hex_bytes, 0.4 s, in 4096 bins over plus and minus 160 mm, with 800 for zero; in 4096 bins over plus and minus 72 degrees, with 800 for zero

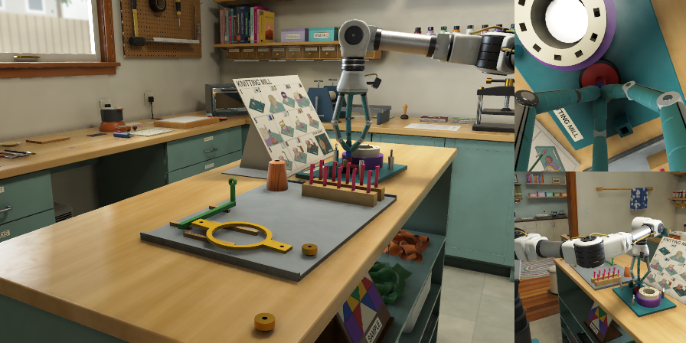R 248 228 1258, -1 100 1, -7 0 -100, 0, tips 0 -6 199, 5 3 199, -4 2 198. Camera 311, 0 23 97, 100 1 0

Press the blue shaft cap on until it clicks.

7F47FE789800800800FFF8007B680E84682680F7BA82480A
